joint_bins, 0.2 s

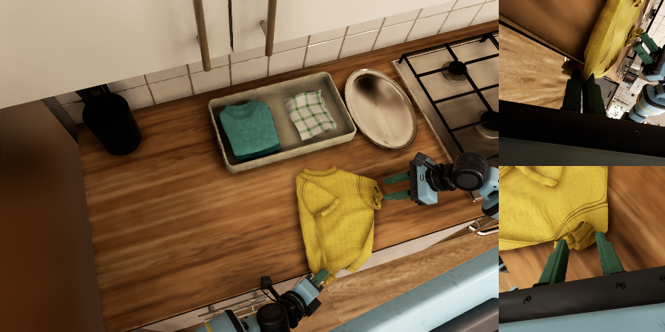R joints 116 57 -81 97 107 -60 -28, 588 -218 960, 27 58 -77, 90 -43 -1, 37. L joints 117 52 -104 136 -145 27 -40, 431 35 922, 38 -79 -49, 22 -44 87, 5. Torso joints 369. Base. Camera 330 266 1944, 40 -13 -91, -29 -96 1

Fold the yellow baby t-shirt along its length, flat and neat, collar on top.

147 118 119 129 119 108 153 82 126 128 128 127 126 128 128 5 130 128 128 128
